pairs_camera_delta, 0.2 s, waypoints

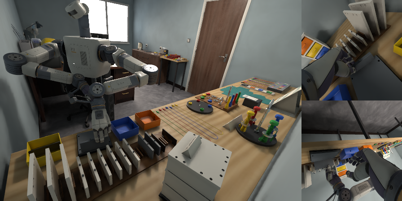R -348 15 818, 46 42 -78, 56 54 62, 27, tips 15 26 125, 21 67 125, 4 68 125, -12 69 122, -28 71 109. L -245 178 636, -9 89 45, -40 -44 80, 6, tips 16 -37 125, 21 -59 125, 4 -57 126, -10 -40 66, -21 -39 59. Base. Camera 1314, 8 -89 -44

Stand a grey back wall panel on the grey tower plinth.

R: grip=-1 thumb thumb_x=+0 thumb_y=+0 thumb_z=+0 index index_x=+0 index_y=+0 index_z=+0 middle middle_x=+0 middle_y=+0 middle_z=-1 ring ring_x=+0 ring_y=+0 ring_z=+0 little little_x=+0 little_y=+0 little_z=+0 | L: position x=+0 y=+0 z=+0 grip=-1 thumb thumb_x=+0 thumb_y=+1 thumb_z=+0 index index_x=+0 index_y=-1 index_z=+0 middle middle_x=+0 middle_y=-1 middle_z=+0 ring ring_x=+0 ring_y=+0 ring_z=+0 little little_x=+0 little_y=+0 little_z=+0 | base forward=+0 left=+0 turn_left=+0.0
